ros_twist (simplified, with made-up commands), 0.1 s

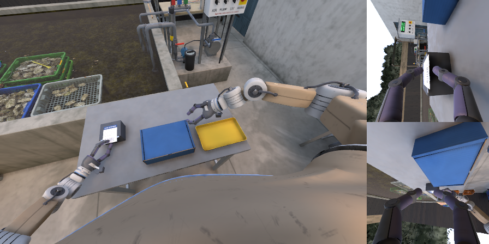R 412 -137 201, 28 67 -69, -93 36 -3, 24, tips 0 -20 146, 0 20 146. L 431 311 79, 79 -59 -16, -20 0 -98, 19, tips 0 19 146, 0 -17 146. Base. Camera 81 -18 720, 51 -14 -85, -26 -97 0

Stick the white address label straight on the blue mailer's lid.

right_twist: {linear: {x: 0.000, y: 0.000, z: 0.000}, angular: {x: 0.00, y: 0.00, z: 0.00}}
right_gripper: {position: 0.023}
right_thumb: {thumb_x: 0.000, thumb_y: 0.000, thumb_z: 0.000}
right_index: {index_x: 0.000, index_y: 0.000, index_z: 0.000}
left_twist: {linear: {x: 0.006, y: -0.003, z: -0.002}, angular: {x: 0.00, y: 0.00, z: 0.00}}
left_gripper: {position: 0.020}
left_thumb: {thumb_x: 0.000, thumb_y: 0.000, thumb_z: 0.000}
left_index: {index_x: 0.000, index_y: 0.000, index_z: 0.000}
cmd_vel: {linear: {x: 0.000, y: 0.000}, angular: {z: 0.00}}
